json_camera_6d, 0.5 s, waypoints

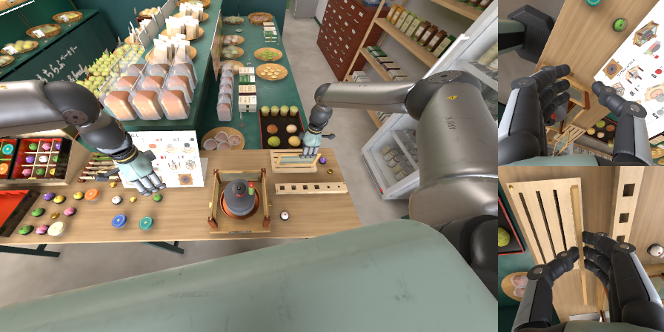R 279 -62 821, 0 62 79, 3 79 -62, 0, tips 0 -9 144, 23 8 146, 0 8 147, -23 8 146. L -321 53 561, 1 56 83, -52 -71 48, 31, tips 0 25 145, 23 -24 146, 0 -24 146, -23 -23 146. Base. Camera 805, 0 -55 -84
{"right": {"position": [0.279, -0.062, 0.821], "rotation": [1.000, -0.023, 0.012, 0.026, 0.788, -0.616], "gripper": 0.000, "thumb": [0.000, -0.009, 0.144], "index": [0.023, 0.008, 0.146], "middle": [0.000, 0.008, 0.147], "ring": [-0.023, 0.008, 0.146]}, "left": {"position": [-0.321, 0.053, 0.561], "rotation": [-0.856, 0.432, -0.283, -0.516, -0.710, 0.479], "gripper": 0.031, "thumb": [0.000, 0.025, 0.145], "index": [0.023, -0.024, 0.146], "middle": [0.000, -0.024, 0.146], "ring": [-0.023, -0.023, 0.146]}, "base": [0.000, 0.000, 0.000]}

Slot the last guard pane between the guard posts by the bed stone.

{"right": {"position": [0.225, 0.007, 0.663], "rotation": [1.000, -0.023, 0.012, 0.026, 0.786, -0.618], "gripper": 0.000, "thumb": [0.000, 0.018, 0.126], "index": [0.023, -0.007, 0.139], "middle": [0.000, -0.008, 0.139], "ring": [-0.023, -0.007, 0.139]}, "left": {"position": [-0.321, 0.054, 0.561], "rotation": [-0.856, 0.432, -0.283, -0.517, -0.710, 0.478], "gripper": 0.031, "thumb": [0.000, 0.025, 0.145], "index": [0.023, -0.024, 0.146], "middle": [0.000, -0.024, 0.146], "ring": [-0.023, -0.023, 0.147]}, "base": [0.000, 0.000, 0.000]}
